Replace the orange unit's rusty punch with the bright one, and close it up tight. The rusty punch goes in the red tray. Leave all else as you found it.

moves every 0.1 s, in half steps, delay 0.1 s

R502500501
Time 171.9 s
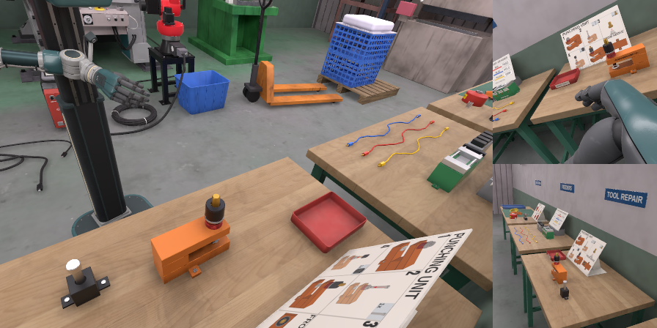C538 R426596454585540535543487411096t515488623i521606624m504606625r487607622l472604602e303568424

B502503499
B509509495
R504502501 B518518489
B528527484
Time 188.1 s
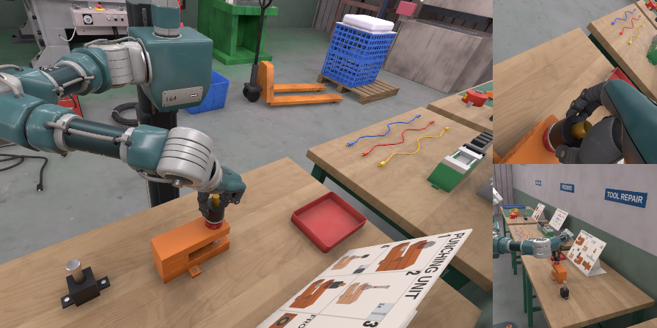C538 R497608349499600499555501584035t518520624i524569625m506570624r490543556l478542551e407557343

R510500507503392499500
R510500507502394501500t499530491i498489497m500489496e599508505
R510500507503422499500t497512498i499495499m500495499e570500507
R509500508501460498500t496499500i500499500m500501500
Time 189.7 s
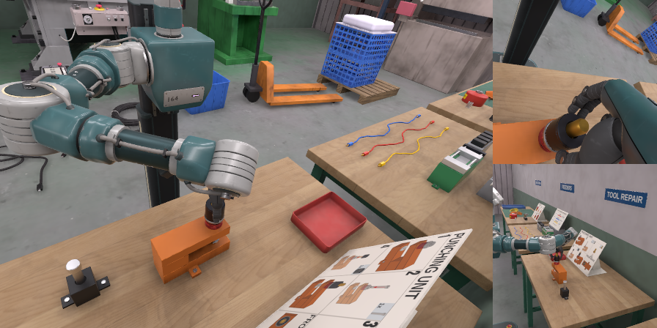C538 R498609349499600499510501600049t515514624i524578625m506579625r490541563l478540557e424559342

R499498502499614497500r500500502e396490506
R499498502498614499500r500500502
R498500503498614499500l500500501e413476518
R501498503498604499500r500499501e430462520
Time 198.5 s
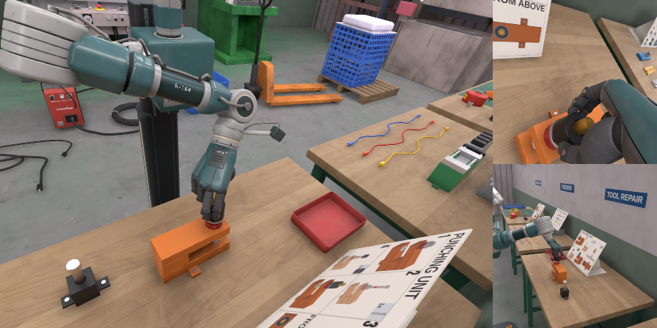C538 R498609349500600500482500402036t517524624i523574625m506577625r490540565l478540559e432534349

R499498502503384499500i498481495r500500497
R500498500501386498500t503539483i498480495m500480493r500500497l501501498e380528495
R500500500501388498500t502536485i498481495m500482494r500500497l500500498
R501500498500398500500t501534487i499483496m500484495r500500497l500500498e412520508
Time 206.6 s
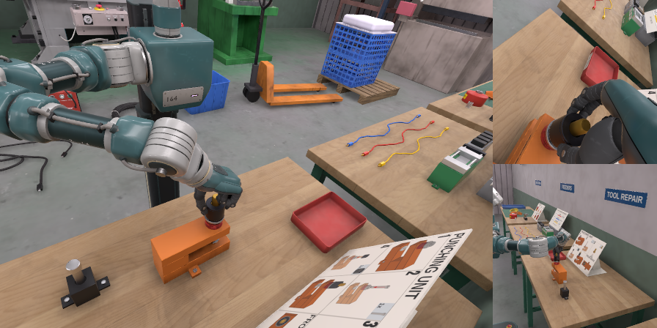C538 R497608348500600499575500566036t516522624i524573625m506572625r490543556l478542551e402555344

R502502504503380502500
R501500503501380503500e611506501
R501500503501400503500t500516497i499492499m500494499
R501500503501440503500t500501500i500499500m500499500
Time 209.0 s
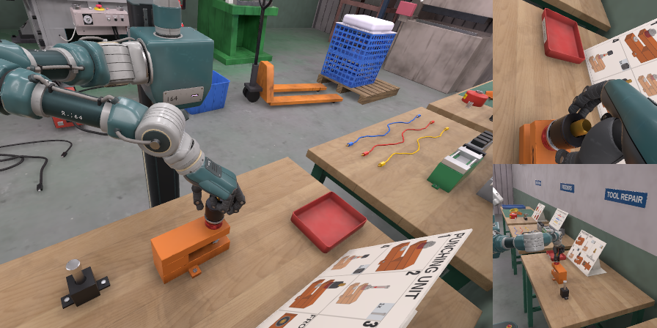C538 R497608348500600500600500498049t516515624i523579625m506579625r490540566l479539560e394545348

R501500506500576500500e506512495
R502500504498584499500e519536484
R503498502498590499500e540528481
R502498504498600499500
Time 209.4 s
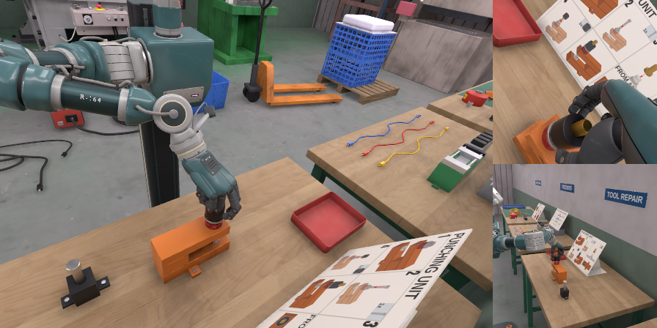C538 R497608349500600500584500446049t516515624i523579625m506579625r490540566l479539560e395545347

R502496504497608501500
R504498505497612501500e613476495
R502498504499614502500e618464506
R499498504499614502500
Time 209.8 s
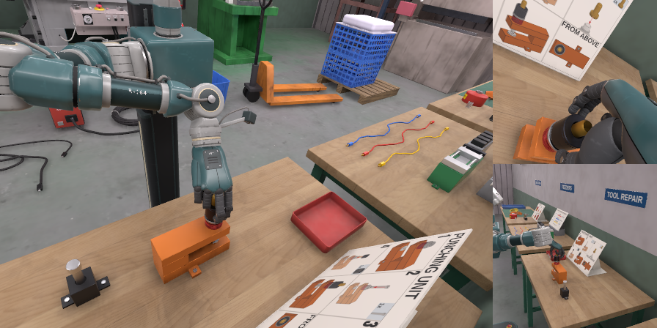C538 R498608349501600500524500403049t516515624i523579625m506579625r490540566l479539560e412544345

R499498504498614503500e610468520
R501500506499598504500e593462527
R501498506499578502500t499502500i500499500m500499500e567458529
R499498504499552502500t499507500i500493500m500493500e541474521
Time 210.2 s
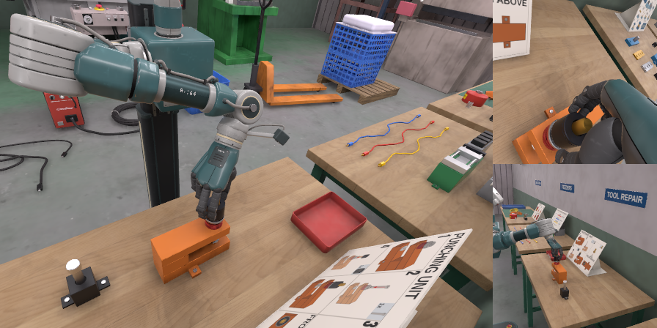C538 R498608349500600500453500412049t516515624i523579625m506579625r490540566l479539560e433537348

R499498504499528502500t500504500i500496500m500495500e524482514
R501500503502508501500t501512498i500495499m500495499r500501499l500500499e510486510
R501498506502494501500t502525494i499489498m500490497r500500497l501500497e502482508
R501498506502470501500t504536487i498482496m500483494e486484503
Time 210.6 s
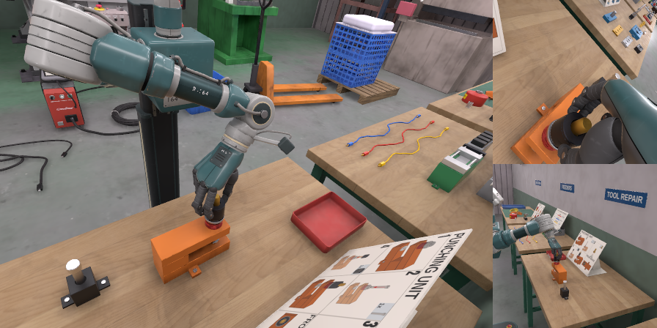C538 R498608349500600500438500421038t515522624i524575625m506576625r490540565l478539559e439532352

R501498506500446500500i498481496m500483494r500500497l501501497
R501498503500418500500t503536485i497476494m499478492r500500497l501501497
R500498500502396501500
R500498500502386501500t503535486i497478494m500479493r500500497l500500498
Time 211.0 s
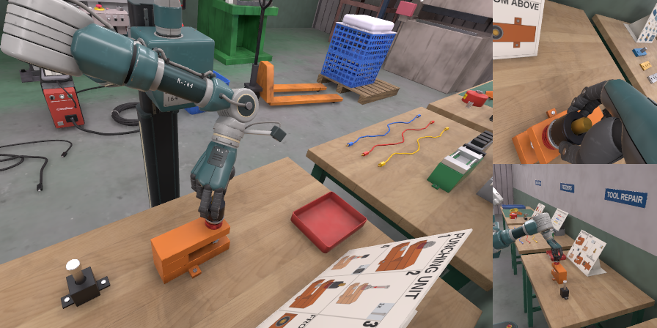C538 R498608349500600500478500402034t516525624i524574625m505575625r490540561l479540555e433530351

R500500500501384498500t503533487i498480495m501482494l500500498
R502500501501384498500t502531488i499483496m501484495r500501497l500500498
R501500503502386501500t502529490i499485497m501486496l500501498e387536498
R502500501500396500500t502526492i498487497m501488497
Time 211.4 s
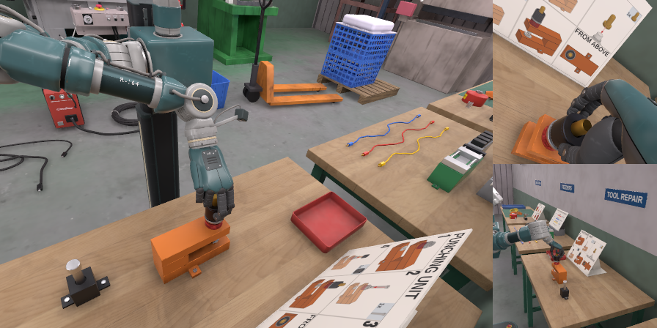C538 R497608349500600500556500417035t515523624i524572625m505573624r490540558l479540553e410535348

R502502501500408500500t502524493i498488498m501489497r500501499l500501499
R501502503503416499500t502523493i498489498m500490497l500501499
R502502501502420501500t501523494i499490498r499501499e469518503
R503502502503422499500r499501499e481532496
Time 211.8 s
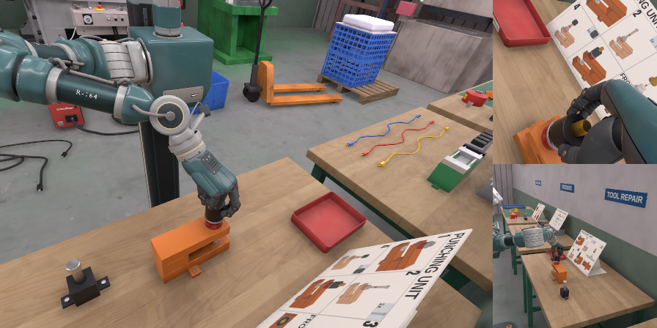C538 R497607349500600500595500468036t515522624i524572625m506573625r490541557l478541551e395541349

R503502502503424499500t501527492i498488497m500490497r500502499e494550488
R502502501503420499500
R501502503502416501500t502529491r500501500
R503502502502410501500t501530490i499488497m501489497
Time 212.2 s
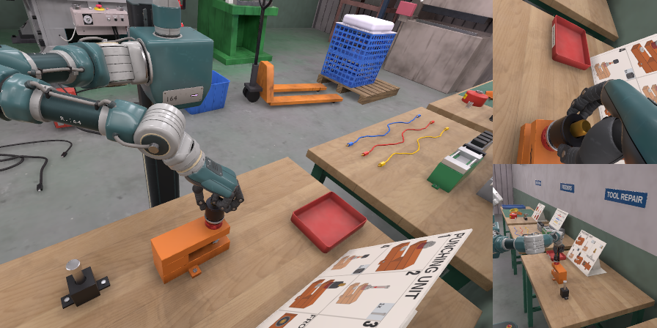C538 R497607348500600499597500522035t516522624i524572625m505572624r490543556l478542551e394548347

R503502502503400502500t501531490i499487497
R503502502503388502500t500531490e584532480
R502502504503382502500t500530490
R502500504502380501500t499529491e608510492
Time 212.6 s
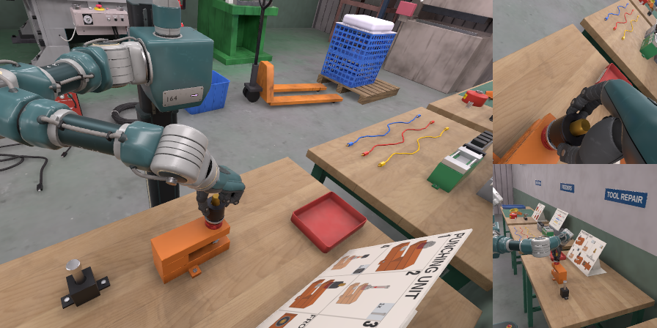C538 R497607348500600499559501581035t517523624i525573625m506573625r490543556l478542551e405556343

R501500503503380502500
R501500503502388504500t499527491
R501500503502424504500e571504505
R501498503501462503500t501531489i497484496m500485495
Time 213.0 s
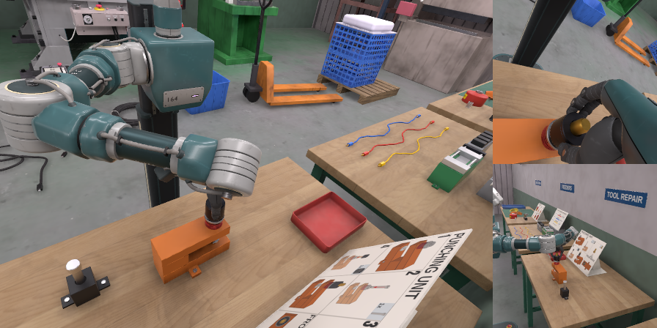C538 R497607348501600500484500599035t516523624i525573625m506574625r490543556l478542551e426558342

R499494502t502536486i497480495m499482494
R501492503t503537485m499481493
R499490504
hold
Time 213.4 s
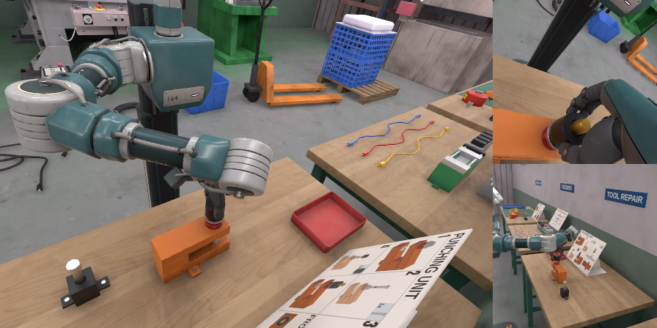C538 R497607347500600500475500597034t515524624i525573625m506574625r490543556l478542551e430558343

Rt503535486
Rt503533487i497481495m500483494
R499492504t502525492i497486497m500487496
R501496503t500509498i499495499m500495499
R501500503t500499500i500501500m500501500
R501502503t500499500i501501500m500501500
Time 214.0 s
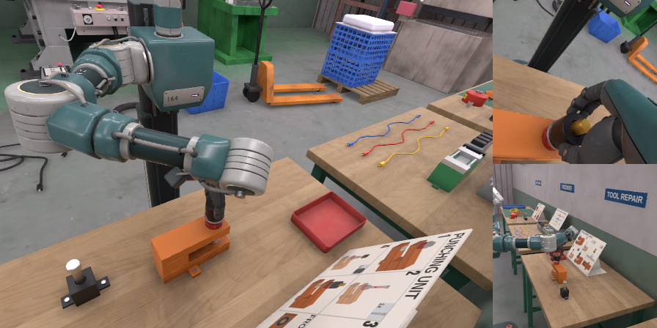C538 R497607348500600500475500597036t515523624i525574626m505575625r490543556l478542551e430558343

Rt500499500i500502500m500502500
Rt500499500i500502500m500502500
R499500504500502500500t500494500i500505500m500505500r500499501l500499501
R499500504500520500500t500493500i499505500m501505500r500500503l501498503
R499500504498546499500i499502500m501503500r500499505l501498505e462500496
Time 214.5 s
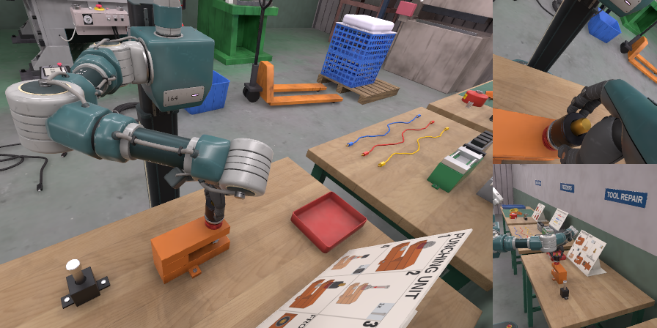C538 R497607348500600500476500597043t515520624i525577626m505578626r490543556l478541551e430558343

R501500503498578499500t500498500i499499500m501499500r500499503l500499503
R501500503498600499500m500497500r500497504l500500502e412494498
R501500503498612499500m500498500r500499504l500500502
R501500506498616499500r500499505e397488509
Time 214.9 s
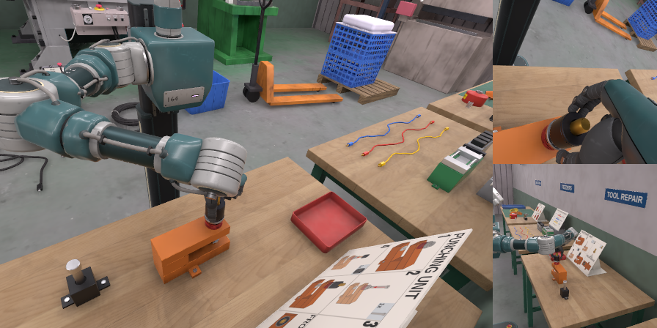C538 R497608348500600500524500597050t515515624i524579626m506580626r490541561l478539555e418557342

R501498506498616499500r500500502
R501498506498612499500r500500502l501500502e419470519
R501498506499600497500e441454522
R501498506499586497500
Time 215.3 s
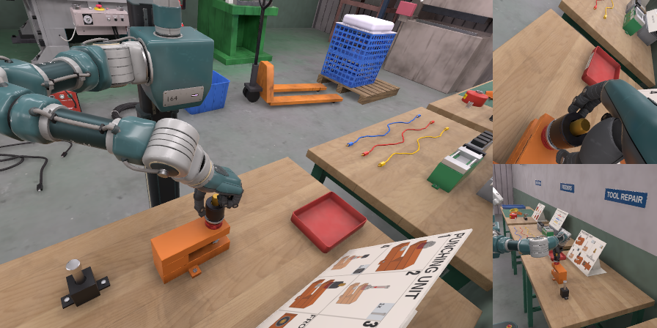C538 R497608348499600500587501550049t515515624i524579626m506579626r490540565l478539558e399553345

R501498503498578499500l500500501
R501500503498572499500
R502498504498566499500t500502500i500497500m500497500e499460512
R501498506498546499500t500508500i500495500m500495500
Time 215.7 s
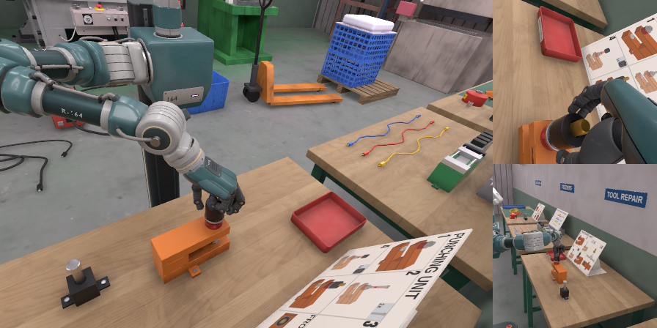C538 R497608348500600500600500496049t515515624i524579626m506579626r490540566l479539559e393544348

R501498503500526500500t500510500i500494500m500495500
R501500503500506500500t500504500i500494500m500495500
R501500503500492500500t501498500i500495500m500495500
R501500503499468502500t501512498i499493499m500494498r500500499l500500499
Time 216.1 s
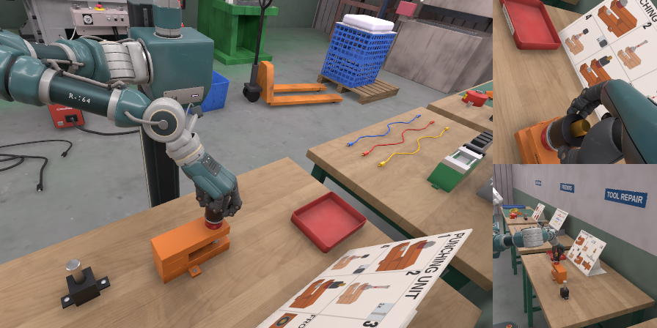C538 R497607348500600500597500474039t514520624i524574626m506574626r490540566l479539559e394540349

R501500503501446503500t503530491i498487496m500488495r500500497l500500497
R501500503502428501500t504542485i498481494m499482493l501500497e497562483
R501500503501420498500t503538486m499483494r500500497e508580478
R500500500501412498500i498481495r500500497l501501498
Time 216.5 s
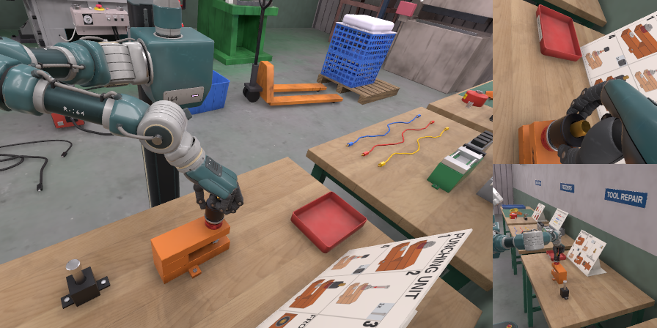C538 R497607348499600500600501507035t515521624i524572625m506572625r490540564l479539557e394546348

R502498501500406500500t503534488i497482495l501501498
R503498502502400501500t502530490i497484496m501485495r500500497l500500498
R502498501503398499500t502527492i497485496m501487496r500500497l500500498e578518486
R502498501503398499500t501524494i498487497m501489497l500500498
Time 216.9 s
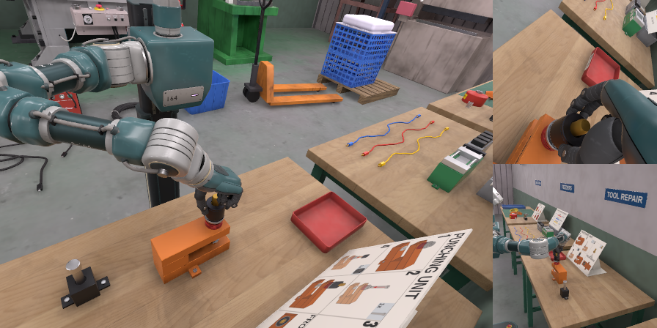C538 R497607348500600500575501566035t515522624i524572625m505572625r490540561l479540554e402557343

R499498502500400500500t501521494i498488497m500490497r500501497l500501498
R501498503499400502500t501520495i498489498m500490497e593502499
R499498502499400502500t501519495m500491497l500501499e594488504
R500496500499418502500t501521495m500490497r499501499l500501499
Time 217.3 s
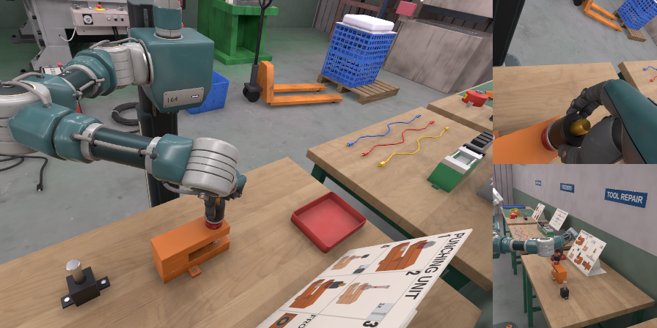C538 R497608348501600501515499599036t515522624i524572625m506572625r490541557l479541552e420559342

R500498500499452502500t501523494i498487497
R499496502499480502500t502524494m500488497r499501499
R499490502m500488496r500502499
Ri498486497
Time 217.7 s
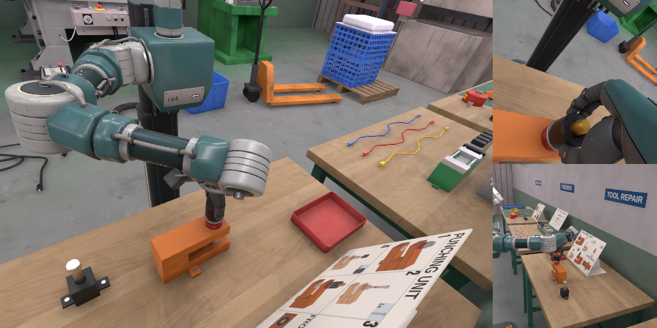C538 R497607348500600501475499597036t514522624i524572626m506573625r490542556l478542551e430558343

R501492503
hold
R501498503
hold
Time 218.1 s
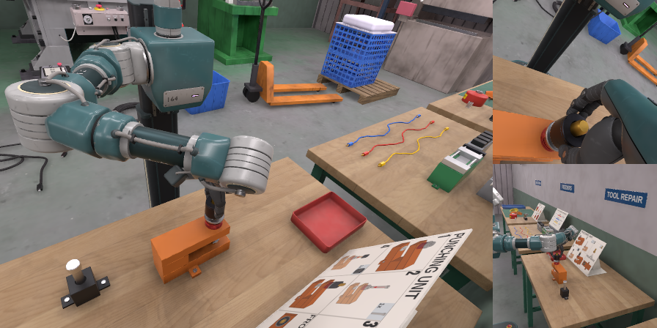C538 R497606348500600501475499597035t514522624i524572626m506572625r490543556l478542551e430558343

R501492503
R501480503t502523494i498487497m500489497
R501468503498504499500
R501458503497508501500e496480502
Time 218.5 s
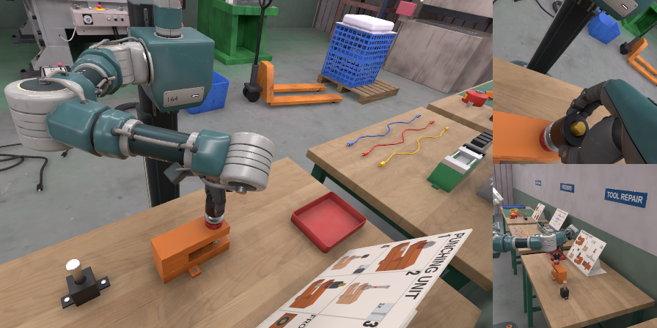C538 R497604348500600500475500597036t514522624i524572626m506572625r490543556l478542551e430557343

R501446503499516502500e491474503
R501434503500528500500e483468503
R505436518500546500500e467470502
R511448544498568499500e448472501
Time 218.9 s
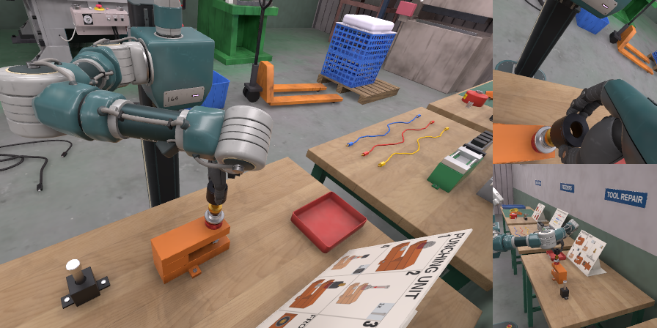C538 R497593348500600500490500599036t514521624i524572626m506572625r490543556l478542551e428552343

R521472575498584499500e434480501
R528496597498592499500e432480504
R530522605498592499500e438484506
R527548599498588499500e451484508
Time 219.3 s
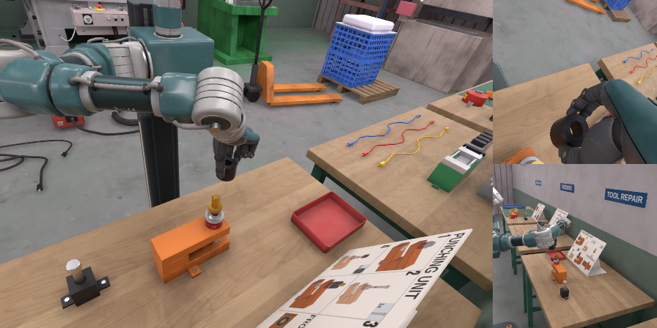C538 R502589363499600499547501588036t514522624i524572626m506572625r490543556l478542551e416546344

R522574578501572498500e471492504
R514596553502552497500e490504500
R509610533499536497500e501516496
R504616522499528497500e513520495
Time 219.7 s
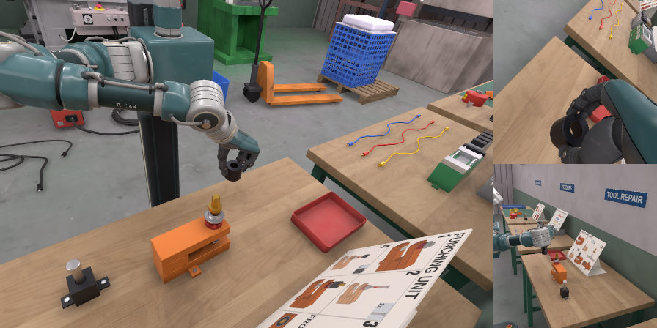C538 R506605377499600500581501558036t514522624i524572626m506572625r490543556l478542551e410544345

R502614518499522497500e523522494
R501614516498518499500e527524492
R501602513498512499500e533526494
R502580508
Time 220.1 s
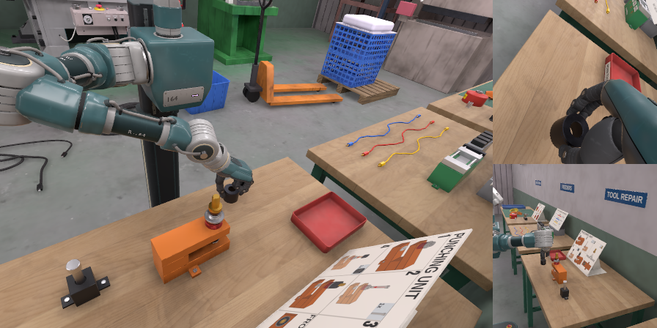C538 R507628379500600500589500545035t514522624i524572626m506572625r490543556l478542551e414548344

R499554504
R498536503
R501522503t501511498i499494499m500495499
R501512503t499500500i500499500m500499500
